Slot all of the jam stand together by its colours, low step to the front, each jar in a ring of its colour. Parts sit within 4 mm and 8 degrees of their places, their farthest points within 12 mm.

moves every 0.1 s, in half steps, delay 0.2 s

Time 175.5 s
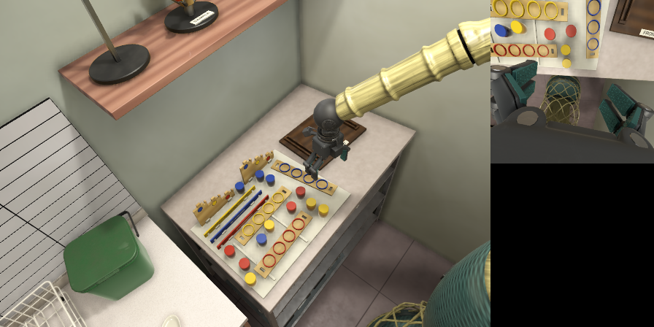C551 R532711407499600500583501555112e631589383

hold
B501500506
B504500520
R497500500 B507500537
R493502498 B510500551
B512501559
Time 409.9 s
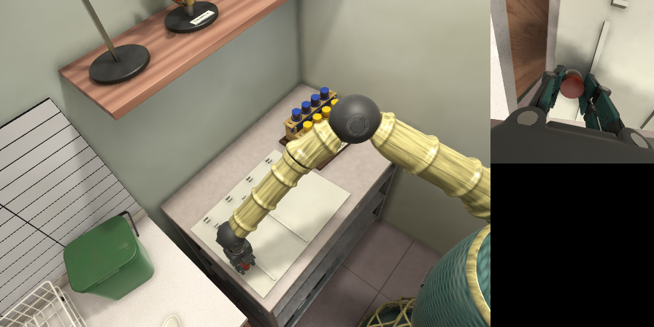C551 R454770351500600500576500565036e542637383

R503466506
R520452528
R537448553
R550458573e557462557
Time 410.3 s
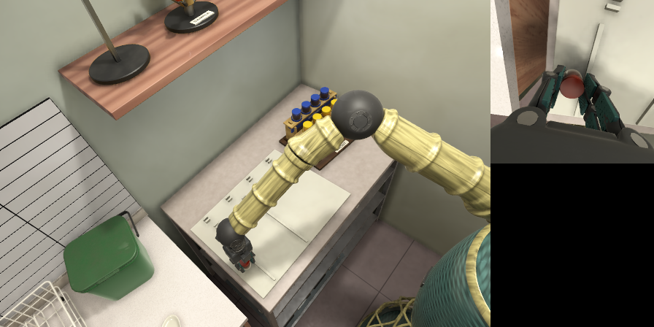C551 R454765352500600500576500565036e544635385

R557472584e558472564
R558482588e561474561
R558484588e559478557
R559486587e560480554
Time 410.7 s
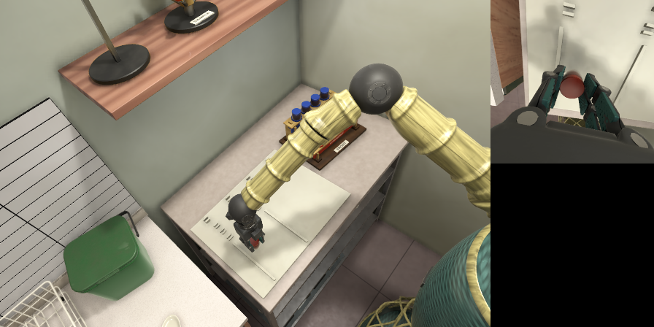C551 R465757369499600500576501565036e555627395

R558486588e561480553
R558486588e561484553
R558486588e564486550
R559486587e565488549
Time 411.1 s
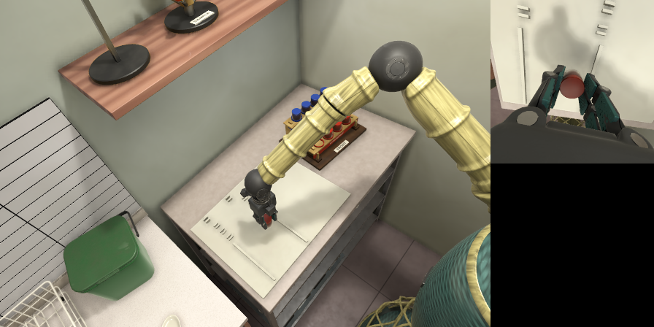C551 R478754388499600499576501565036e569622408

R558484585e567490547
R556486586e567494545
R558486588e569496543
R558486588e570496542
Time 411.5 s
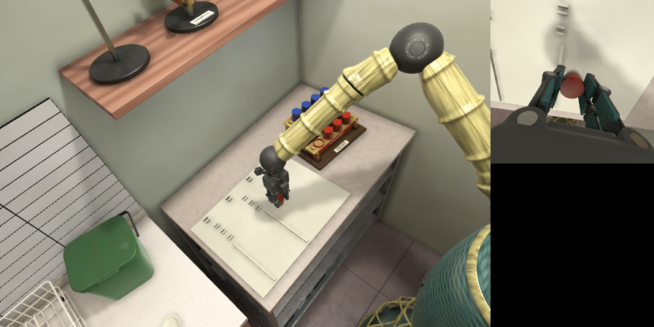C551 R491751408499600499576501565036e584620419

R558484588e569498540
R558486585e569502538
R556486586e569504535
R558486588e569504532
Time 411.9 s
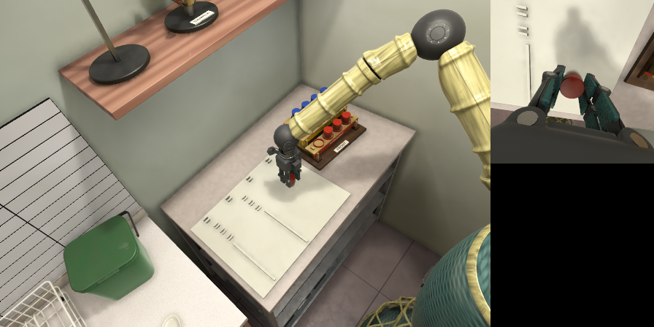C551 R504748427500600499576501565036e599619429

R558486585e568506530
R558486585e566508529
R556486586e565510527
R558486588e565512525
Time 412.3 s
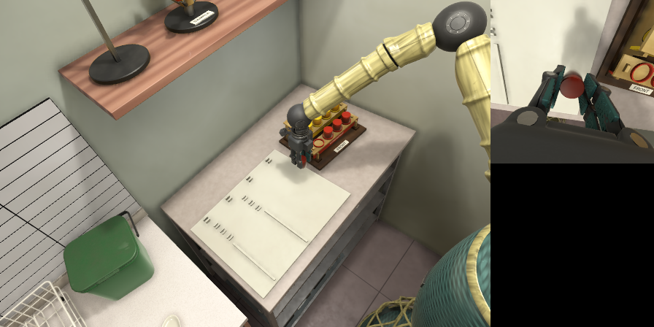C551 R516745447499600499576501565036e615621437

R556488586e561514523
R555494585e557518521
R553502579e548520521
R543516563
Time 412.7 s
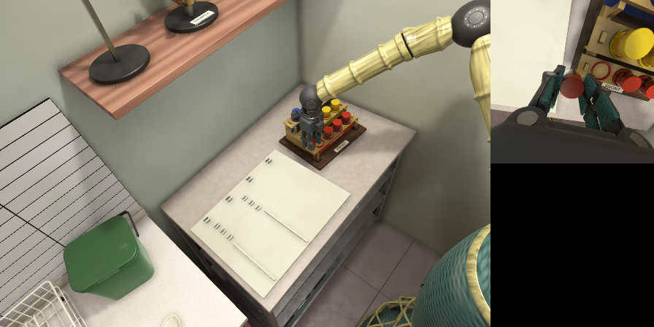C551 R529743466499600499576501565036e629624443

R529526544
R513530521
R501524504
R499512499
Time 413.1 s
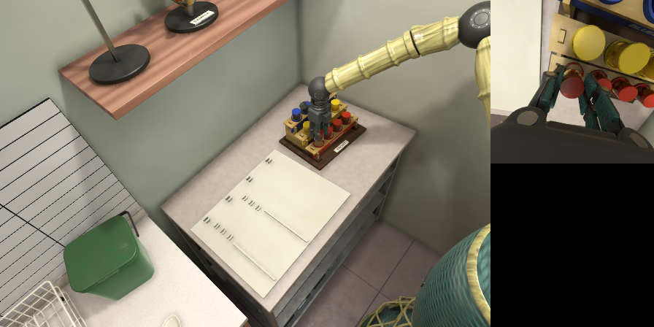C551 R537747479500600500576501565036e637629447

R500504497
hold
R499500499
hold
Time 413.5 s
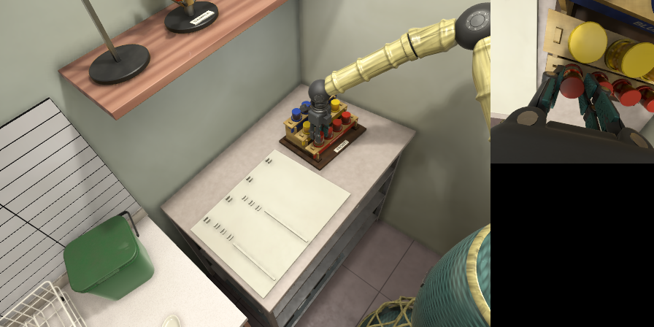C551 R537750479500600500576500565036e636630448

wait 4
R499498499
hold
R500496497
hold
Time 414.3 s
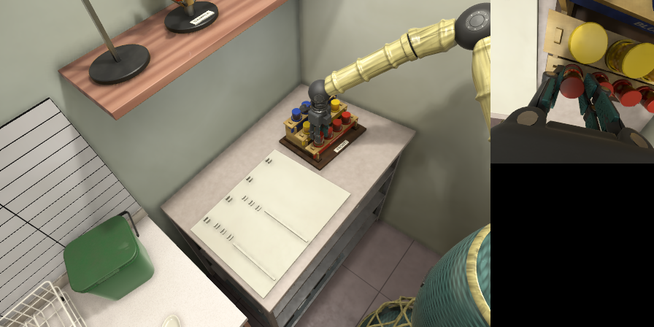C551 R537750479500600500576500565036e636630448

R499498499
hold
R499502499
R499506499
R500512500
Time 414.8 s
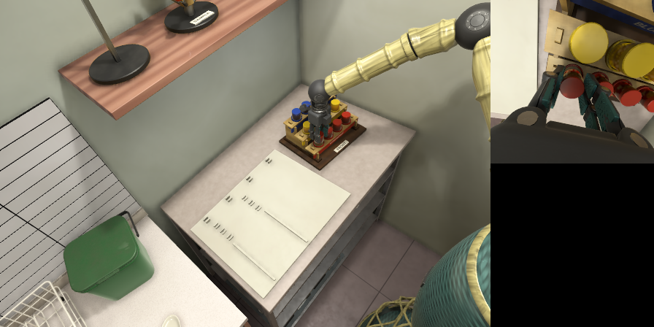C551 R537750479500600500576500565036e636630448

R500516500501500501500
R500516497e500508506
R500514497e500508506
R500508500e497506503
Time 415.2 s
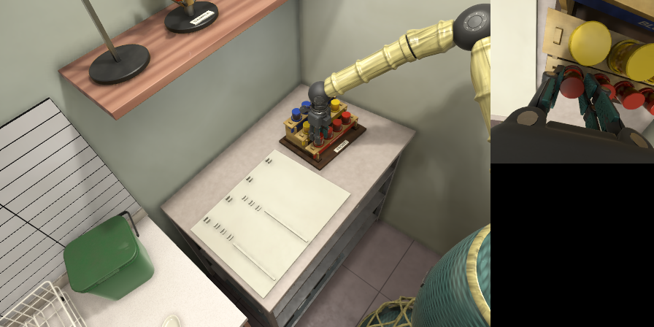C551 R537752479499600500576500565036e635631448

R500502500e499502501
hold
hold
hold
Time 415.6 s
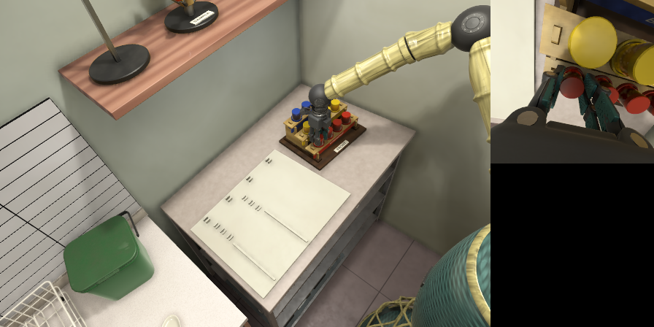C551 R537754479499600500576500565036e635632449

R499500499500500500510
R499500499500500500509
hold
hold
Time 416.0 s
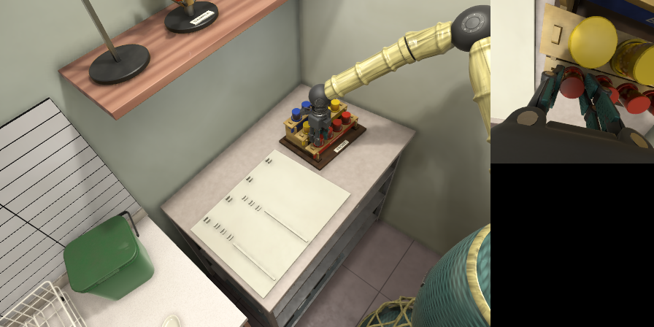C551 R537754479499600500576500565045e634632449

R500488497
R501472499
R500446497
R502418496e526472482
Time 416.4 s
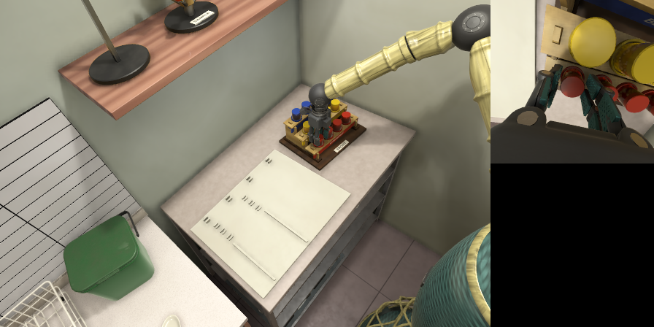C551 R537753479499600500576500565045e635631449

R507402481e538462476
R518406457e545456470
R527420438500500500540e547452466
R532438425500502497540e549456464
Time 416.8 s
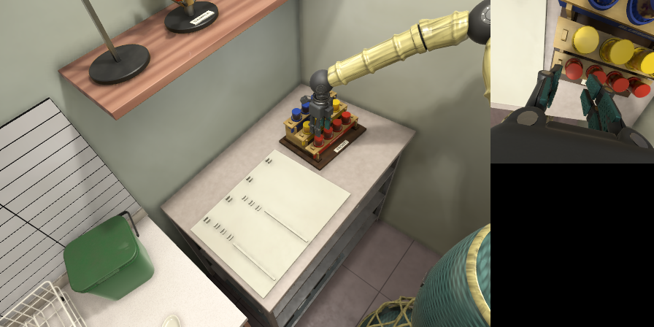C551 R538735476499600501576501565045e641625445

R534454424500500497540
R529468431499500499540
R523478447497500500521
R515488465
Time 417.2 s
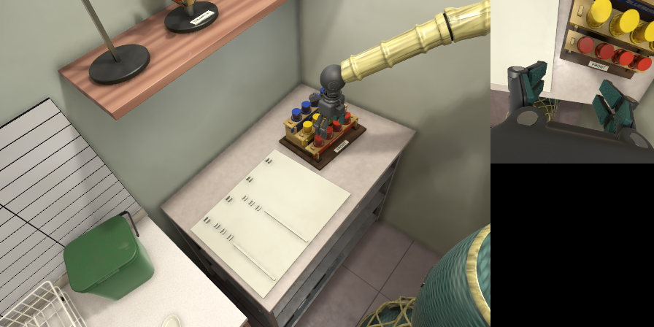C551 R545722460499600501576500565094e651615437

R508496479
hold
hold
hold
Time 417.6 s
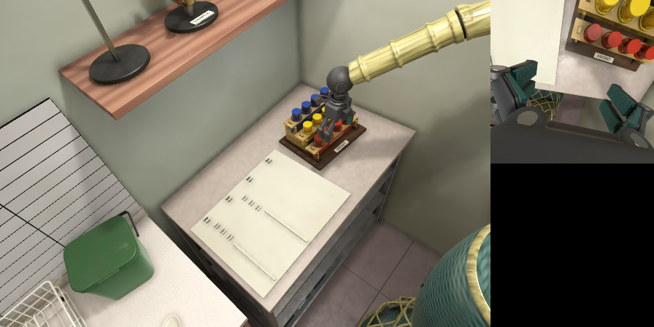C551 R548720454499600500576501565112e656611434

hold
hold
hold
hold
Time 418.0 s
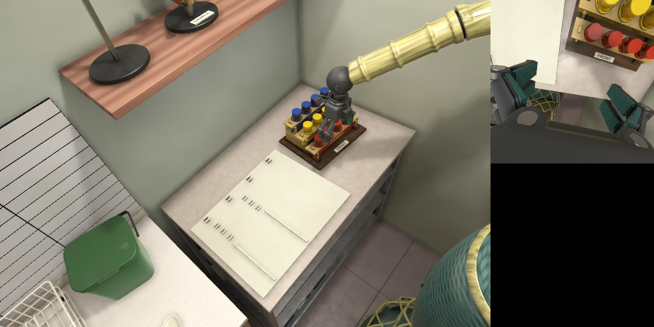C551 R548720454499600500576501565112e656611434

hold
hold
hold
hold
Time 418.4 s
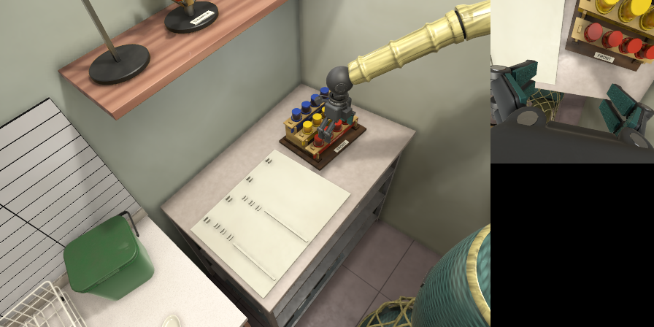C551 R548720454499600500576501565112e656611434

done
